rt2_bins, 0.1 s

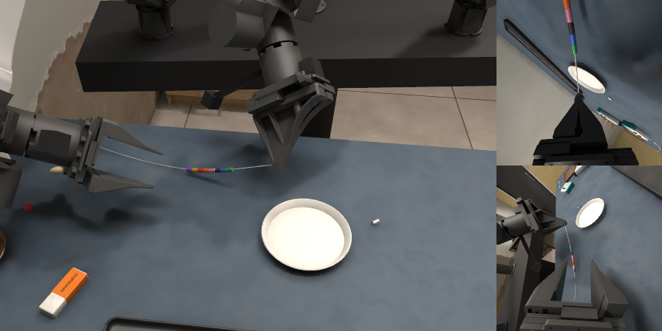R 464 -265 86, -12 87 -48, 65 -30 -70, 42. L 442 -97 73, 81 20 -54, -55 56 -62, 0. Camera 913 -154 525, -72 3 -70, 3 100 1

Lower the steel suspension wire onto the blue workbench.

0 128 128 128 128 128 128 113 128 128 128 128 128 128 255
